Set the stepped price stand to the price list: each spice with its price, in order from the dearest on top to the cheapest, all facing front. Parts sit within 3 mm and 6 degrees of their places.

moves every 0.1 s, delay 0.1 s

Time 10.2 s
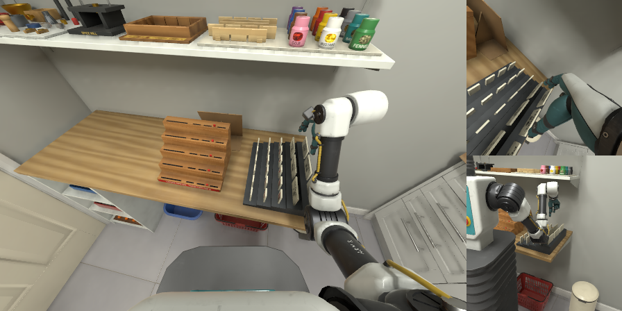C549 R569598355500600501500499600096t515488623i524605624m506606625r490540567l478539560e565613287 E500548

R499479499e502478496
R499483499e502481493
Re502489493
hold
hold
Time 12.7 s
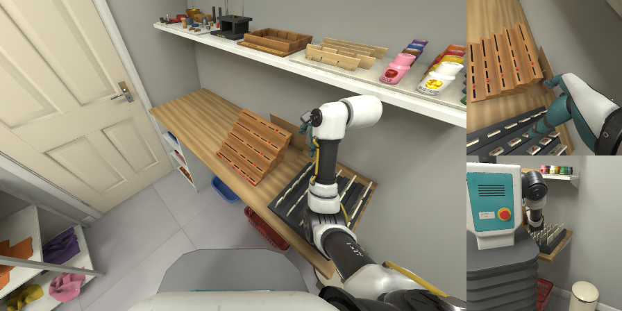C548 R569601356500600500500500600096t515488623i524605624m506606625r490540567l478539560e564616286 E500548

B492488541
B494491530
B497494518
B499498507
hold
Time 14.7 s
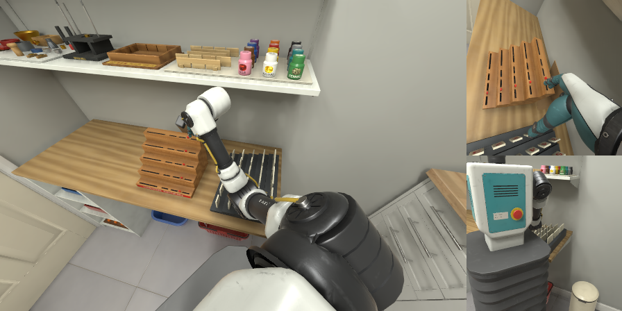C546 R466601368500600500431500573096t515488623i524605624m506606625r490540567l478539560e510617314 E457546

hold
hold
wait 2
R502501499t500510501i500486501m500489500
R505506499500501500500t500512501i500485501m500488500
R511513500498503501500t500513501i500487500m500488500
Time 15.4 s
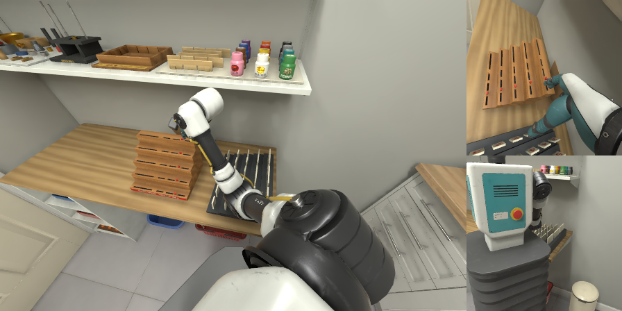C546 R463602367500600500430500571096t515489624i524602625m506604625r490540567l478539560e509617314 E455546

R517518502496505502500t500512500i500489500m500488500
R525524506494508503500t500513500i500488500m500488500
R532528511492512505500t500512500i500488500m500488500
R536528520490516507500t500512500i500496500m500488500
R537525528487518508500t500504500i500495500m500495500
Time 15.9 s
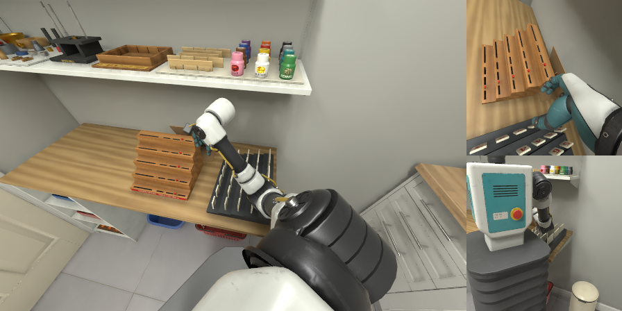C546 R474614371494599491440504580054t515512624i524579625m506582625r490540567l478539560e542616318 E455546

R534520538484520508500t500503500i500497500m500495500
R529516544483521508500t500502500
R523513550482521507500t500503500m500497500r500500499l501500499
R517511554482520506500m500499500
R508507554485516505500t500503500i500498500m500498500
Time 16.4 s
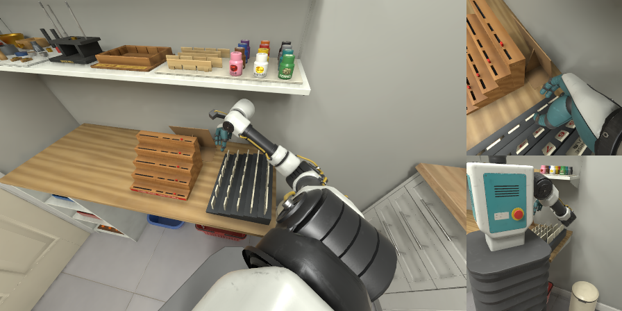C546 R487623388476593471465520592044t515517624i524575625m506576625r490540566l478539560e559603325 E455546

R500505551489512504500t500501500i500499500m501500500
R493502546493508502500i500501500
R489501541497505501500t500499500i500501500m500501500
R486499534499502500500
R486498529500501499500
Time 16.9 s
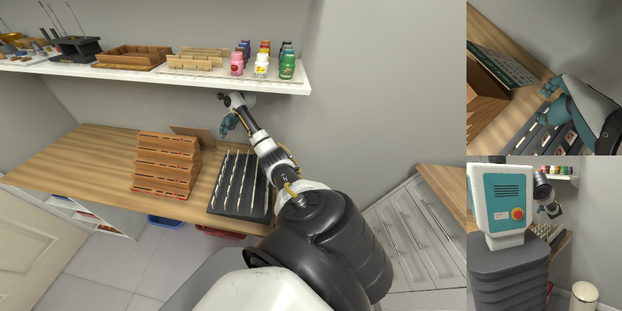C546 R488626413463584459482536591042t515519624i524575625m507575625r490540566l479539559e535597335 E455546

R488497523
R491497514
R494497506
R496497501
hold
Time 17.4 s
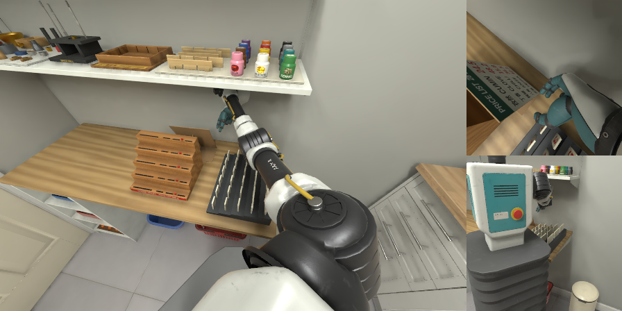C546 R483626424463583459483537591043t515518624i524575625m506575625r490540566l479539559e519583341 E455546

hold
hold
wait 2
R500497496
R500496495
R501496495
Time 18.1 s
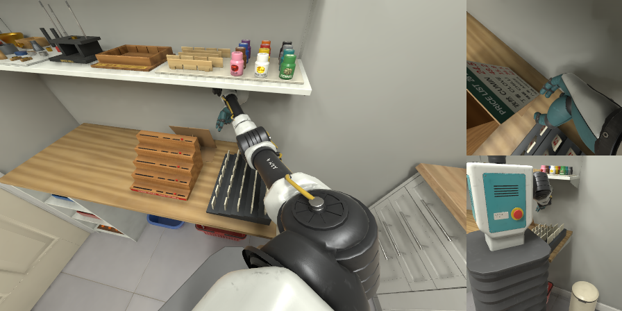C546 R482625424463584459483537591043t515518624i524575625m506575625r490540566l479539559e518583341 E455546

hold
hold
hold
R501499495501499500500t500509500i500492500m500491500
R501501491502497499500t500503500i500499500m500498500
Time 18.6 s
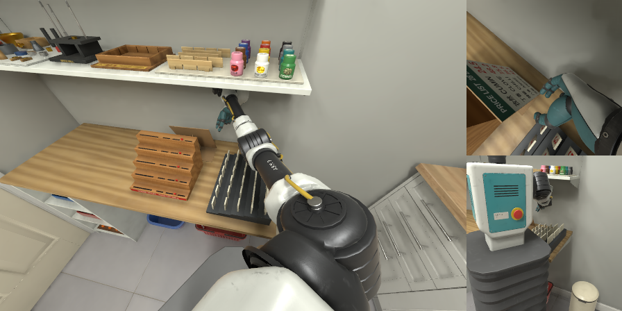C546 R483625424463584460483537591043t515518624i524575625m506575625r490540566l479539559e518584341 E455546

R503504487506492497500t500508499i500496499m500496499r500501499l500500499
R503505484509488496500t500504500i500494500m500494500r500501500l500500501
R504507480513483495500i500495500m500495500
R504508477516479493500t500503500i500496500m500496500r500500501l500500501
R504509475518476492500t500504500i500496500m500497500
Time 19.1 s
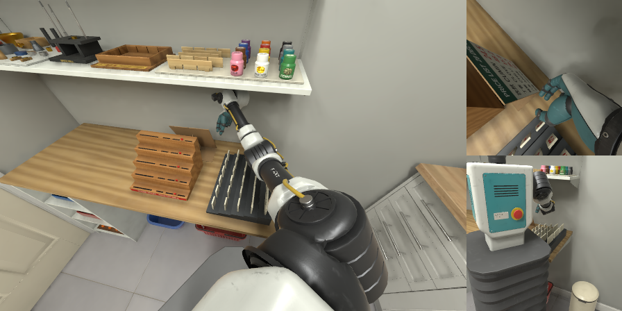C546 R484628418474590465470527592026t515527624i524567625m506567625r490541566l479539560e526595336 E455546

R504509474519475492500t500503499i500498499m500498499l500500499
R505510474519475492500t500502500i500497500m500498500
R506510475519475492500t500503500i500499500m500498500
R505511475519475492500t500500501m500499501
R505511475518476492500t500503500i500499500m500498500
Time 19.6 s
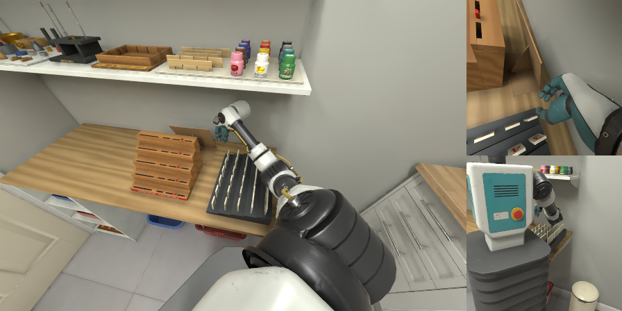C546 R488634408498600491436506577019t515530624i524564625m506564625r490540566l478539559e541608326 E455546

R504511475518476491500t500499500m500501500
R504512475518475491500
R504512476518476491500m500501500
R504512477517477492500i500501500
R503511481514480494500
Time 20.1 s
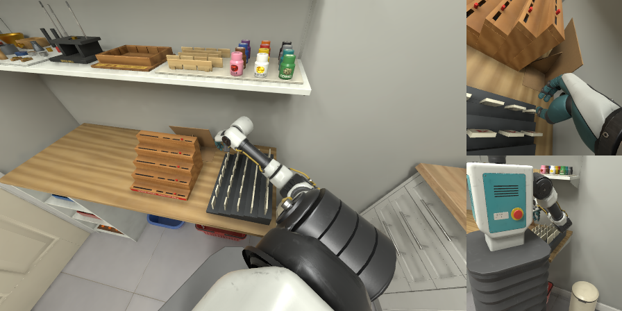C546 R491641396510595528409498540018t515530624i524563625m506564625r490540566l478539559e559613314 E455546

R503510486511484495500
R501509491508490496500
R500508495505494498500
R499505497
hold
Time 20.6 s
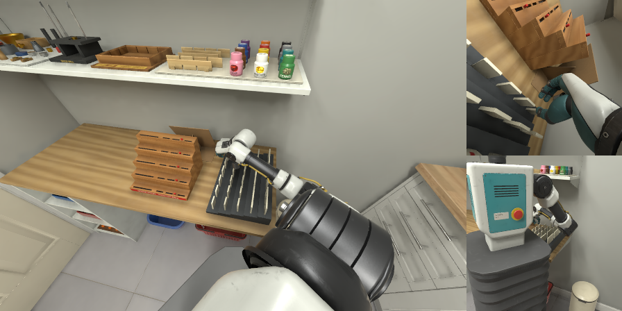C546 R491646392509589544402500521019t515530624i524564625m506564625r490540566l478539559e564614310 E455546

hold
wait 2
R499498500
R499499501
R499499501
hold
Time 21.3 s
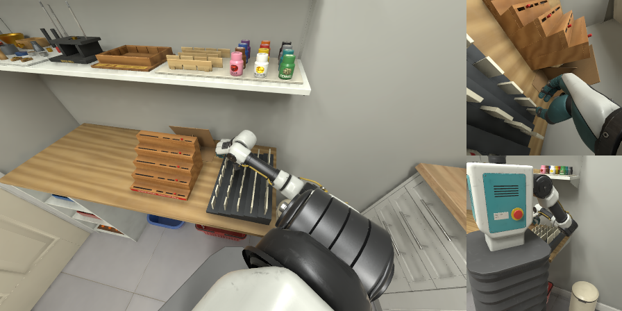C546 R491646392509589545402499520019t515530624i524564625m506564625r490540566l478539559e564614310 E455546

hold
R499506500500500499500
R499513500t500505500i500496500m500495500
R498519500
R499519499i500496500m500495500
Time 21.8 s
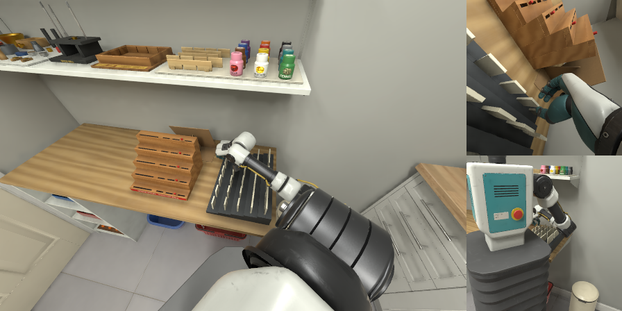C546 R491650393509589544402500520015t515532624i524562625m506561625r490540566l478539559e562615309 E455546

R499514499t500504500i500496500m500495500
R500509499t500504500i500496500m500495500
Rt499504500i500496500m500495500
Ri500495500m500495500
R499499499t500499500i500495500m500500499
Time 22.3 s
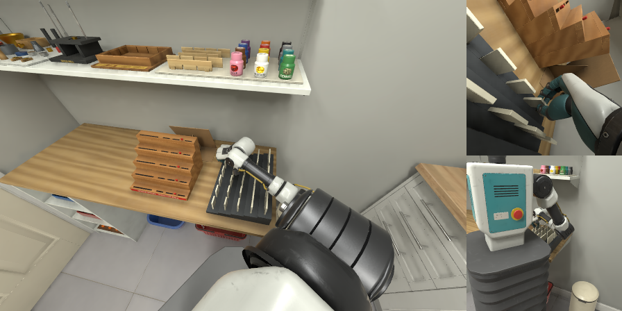C546 R491656393509589545402500520004t515537625i524556625m506555626r490540566l478539559e560618306 E455546

hold
R499496499t501507498i499499499m500497498
R499490499t501513496i499499498m500494498r500500497l501501498
R497483498500499500500t501516495i499497498m500493498
R494477495500498500500t501514496i499495498r500500497l501501497
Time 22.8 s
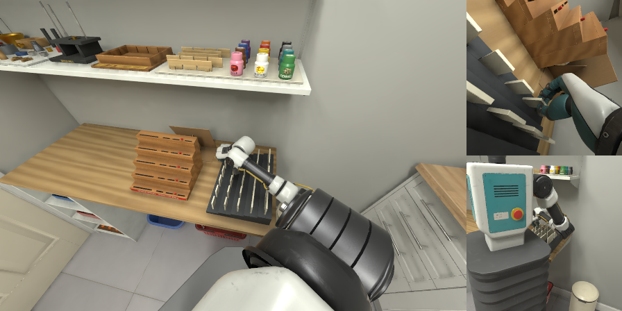C546 R491654393509589544402500520002t515537624i524555625m507554625r490540565l479539558e560618307 E455546

R486473489500494500500t501512496r500500497
R477471483500490500500m499493497l500500498
R469470477500485501500r500500497l500500498
R465469472500481501500
R463468469499478501500t500512496r500501497l500501498
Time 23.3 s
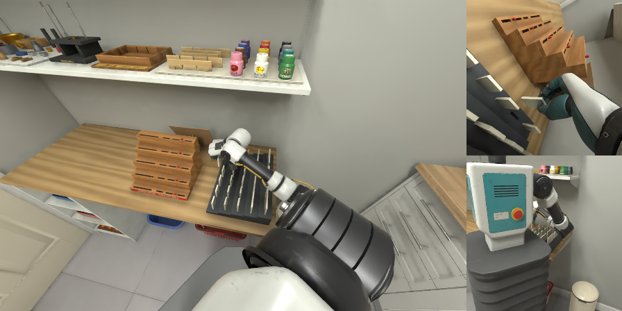C546 R479639384500589545400499500002t516538624i524555625m507554626r490540560l479540555e557617310 E455546

R463469468499476501500
R463471468499474502500
R462472468499473502500m499493496r500501498l500501498
R459477469499472502500
R455482471500471501500
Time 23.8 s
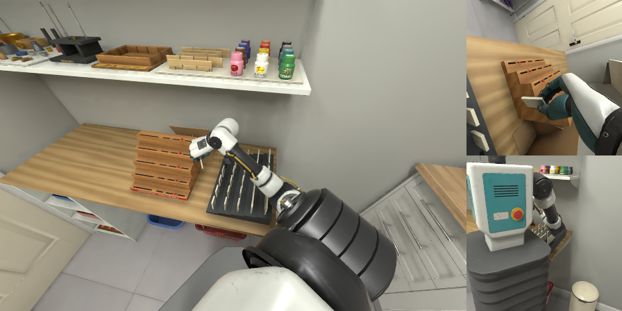C546 R460626368478589540410497458002t515538624i524555625m506554625r490542557l478542552e541619314 E455546

R452492476500470500500r500501499l500500499
R450501479501471500500
R450511482501472500500
R451518483501472499500
R454524485501473499500
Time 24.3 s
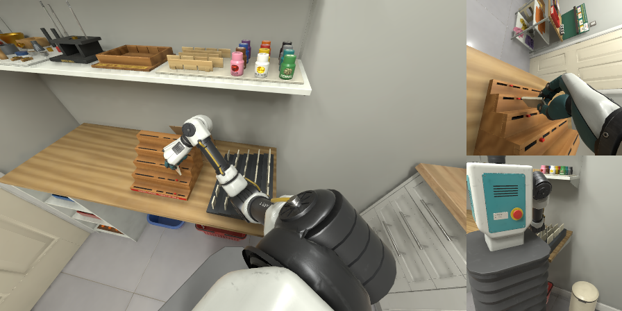C546 R438627359463589527437498422002t515538624i524555625m506554625r490543556l478542551e515620312 E455546

R456528485501475499500
R459531486501477500500
R464531487501480500500
R473528490501484500500
R481524493501489500500
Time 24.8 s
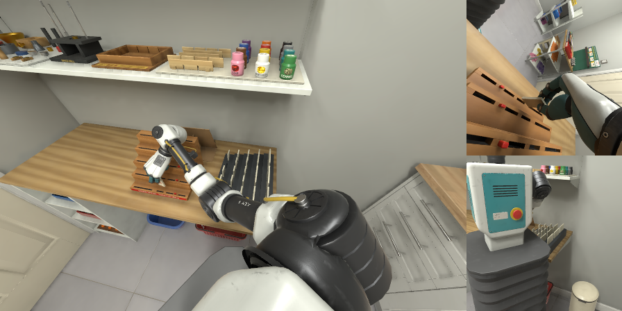C546 R417643352456589512473499404002t515538624i524555625m506554625r490543556l478542551e490611309 E455546

R489518495501494500500
R495511497
R499505498
hold
hold
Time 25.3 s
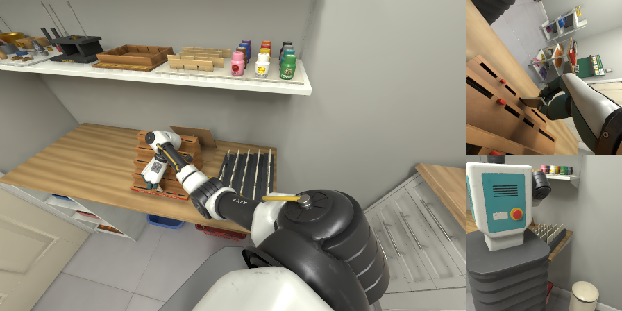C546 R413650350455589509480500402002t515538624i524555625m506554625r490543556l478542551e485606309 E455546

hold
hold
hold
R501498498t499511496m500493496r499501499
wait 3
R500498499500499500500
R500498498501495500500
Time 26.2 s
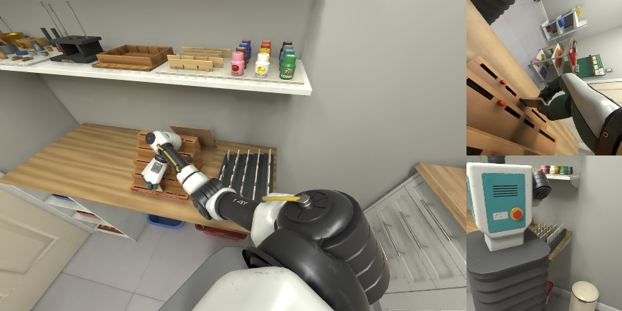C546 R413650350455589509480500402002t515537624i524555625m507553625r489543556l478542551e485607309 E455546

R501499498502492501500
R500500498502493501500
R500501498
R500501498
R500503498
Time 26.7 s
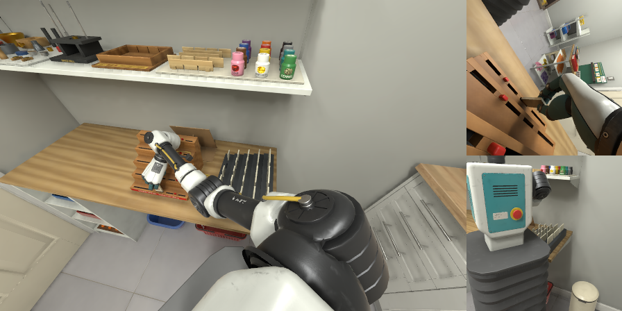C546 R413651350454588507489502401002t515537624i524555625m507553625r489543556l478542551e483605310 E455546

R500504499
R500504499
R500504499
R500505498
R501504498
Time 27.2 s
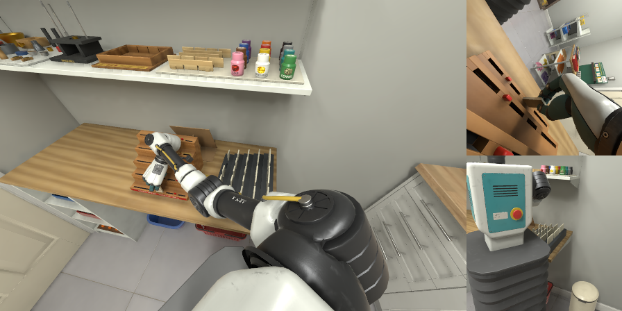C546 R413653350454588507489502401002t515537624i524555625m507553625r489543556l478542551e483605310 E455546

R501502498
hold
hold
hold
Rt500508497i499497499m499495497
Rt500502500i500499500m500498500
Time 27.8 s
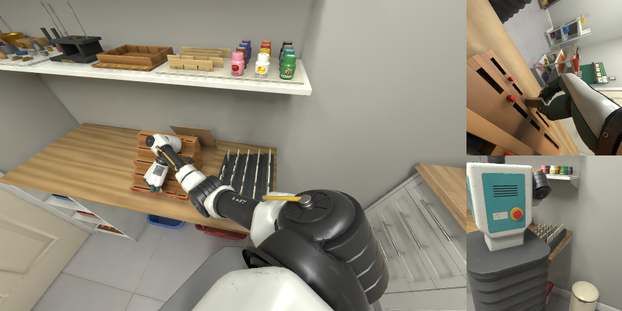C546 R413655350454588507489502401002t515537624i524555625m507553625r489543556l478542551e483605310 E455546

Rt500499500i500501500m500501500
Rt500497500i500503500m500504500
R500498498t500496500i500505500m500505500
Rm500504500
Rt500498500m500504500r500499502l500499501
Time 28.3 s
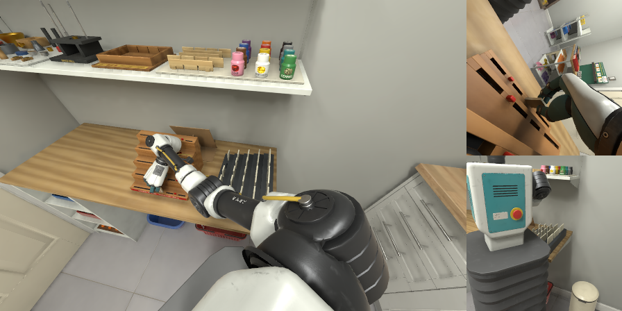C546 R413655350454588507489502401010t515534625i524558625m507557625r489543556l478542551e483605310 E455546

Rr500498506l501498505
Rr500499504l501499504
Rr501497504l501498504
R500497498r501498504l501498503
R500494498
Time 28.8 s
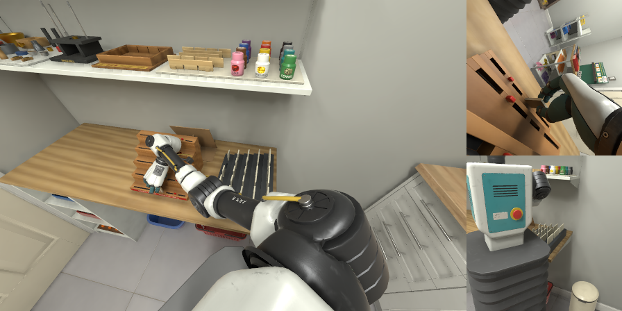C546 R413655350454588507489502401013t515533625i524560625m507561625r490540561l478539556e483605310 E455546

R500489498r500500502l500500502
R501480498r500500502l500500501
R503474499501502500500t500498500i500503500m499503501l500501501
R509472500500507500500l500501501
R518474500500513500500m499502500r499501501
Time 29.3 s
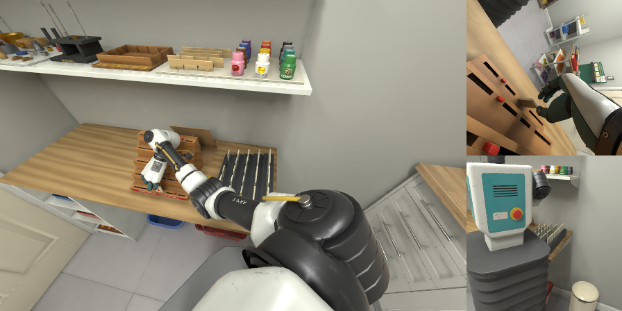C546 R415646350454588509485502401016t515531625i524562625m506563626r491539565l479539558e485607309 E455546

R530476502500519500500l500500501
R539479503500523500500
R547483505499528501500
R551486507499530501500
R553491511499531501500
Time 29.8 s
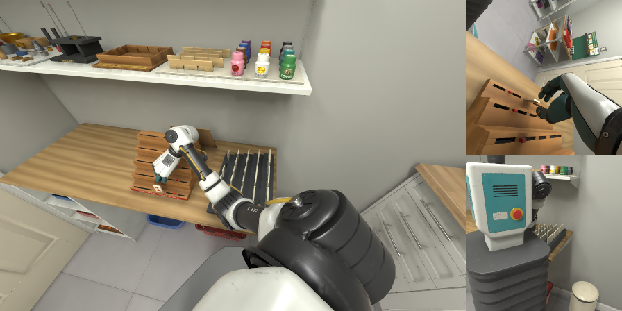C546 R432637353460588524451502413018t515531625i524563625m506563625r490540566l478539559e501619306 E455546

R553495514500532500500
R552499515500532500500
R550501516499532500500
R549503518499532500500
R548505520499532500500
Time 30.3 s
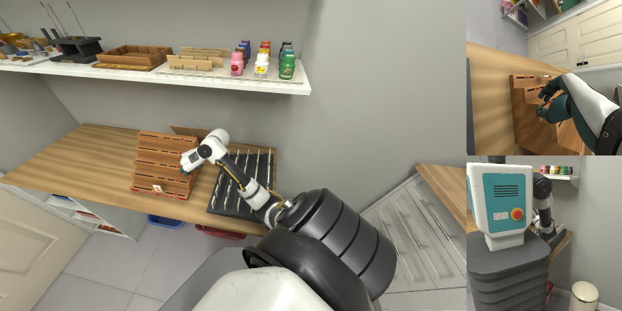C546 R458636361478589541413500451018t515531625i524563625m506563625r490540566l478539559e535626305 E455546

R546507522500532500500
R544510524500532500500
R539511523500529500500
R533512521500526500500
R525512517500520499500
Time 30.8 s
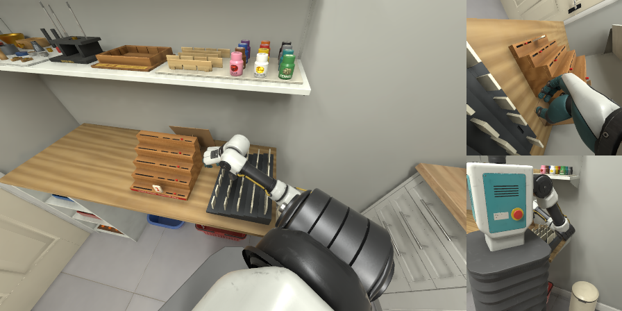C546 R481641373500589546400500502018t515531625i524563625m506563625r490540566l478539559e561619304 E455546

R519512513500515499500
R511510508500508500500
R506508504
R502504501500501500500
hold
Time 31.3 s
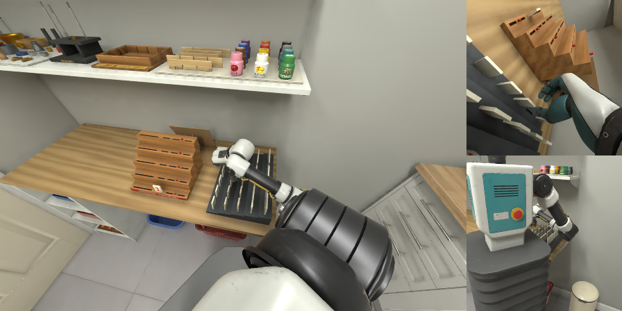C546 R489646378509589544402500520018t515531625i524563625m506563625r490540566l478539559e566618302 E455546

hold
hold
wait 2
R498499500
hold
R498499500
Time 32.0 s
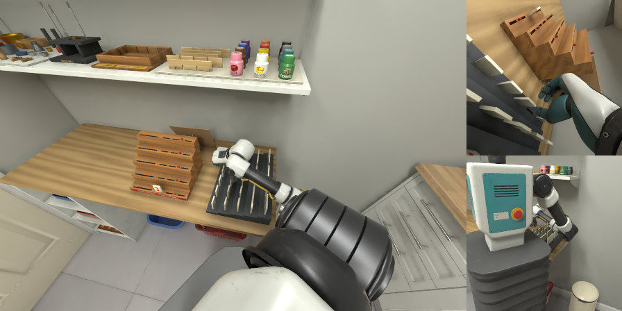C546 R488646378509589544402500520018t515531625i524563625m506563625r490540566l478539559e566618302 E455546

hold
hold
R499500499
R499506499
R499513499t500506500i500495500m500496500
R499518499
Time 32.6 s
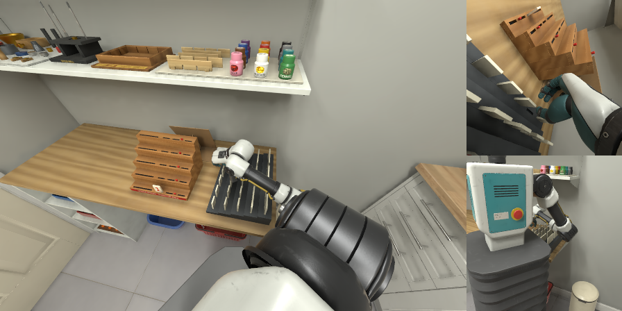C546 R488647378509589544402500520018t515531625i524563625m506563625r490540566l478539559e565619301 E455546

R499519499i500494500m500496500
R499515499t500505500i500494500m500495500
R499509499t500505500i500494500
R499503499t500505500i500494500m500495500
Rt500502499i499498499m500499500
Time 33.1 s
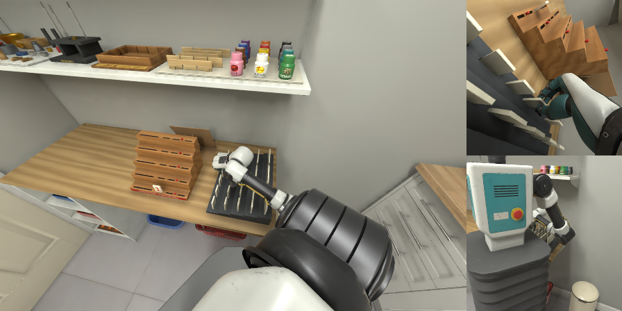C546 R488656378509589544402500520004t515537625i524555626m506556625r490540566l478539559e562623297 E455546

Rt501507497i499496498m500498499r500500499l501500499
Rt502512495i498495497m500497497r500500497l501500497
R499495500t502514495i499494497m500496497
R499489499t502512496r500500497
R496480498500498499500r500500497l501501497
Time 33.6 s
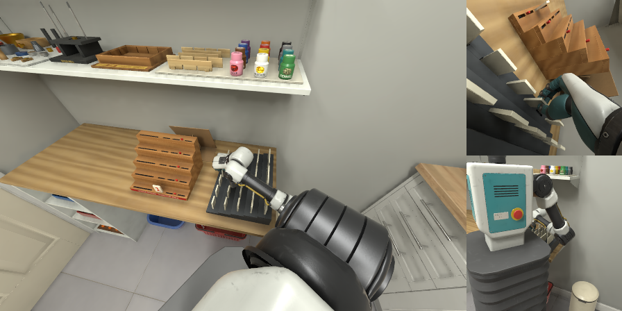C546 R488656378509589544402500520002t515539624i524555626m506556625r490540564l479539557e562622297 E455546

R491474497500495500500i498493498
R482470495500490500500r500500497
R475469492500484500500r500501497l500500498
R467466488500477500500
R462463485500472501500r500501497l500500498
